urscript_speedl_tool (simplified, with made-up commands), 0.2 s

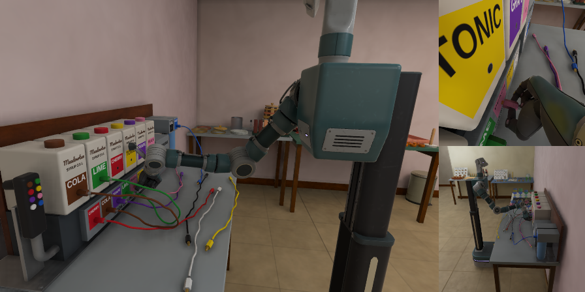R -318 415 913, -53 85 -5, 14 14 98, 3, tips 15 34 106, 18 58 108, 6 45 63, -11 44 55, -22 42 51. Base. Camera 1290, 1 23 97, 100 -3 0

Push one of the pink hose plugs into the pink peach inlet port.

speedl(in_tool([0.023, -0.005, 0.012, -0.02, 0.05, 0.00]), a=5)
rq_move(255)
set_thumb([0.000, 0.000, 0.000])
set_index([0.000, 0.000, 0.000])
set_middle([0.000, 0.000, 0.000])
set_ring([0.000, 0.000, 0.000])
set_little([0.000, 0.000, 0.000])
set_base([0.000, 0.000, 0.00])
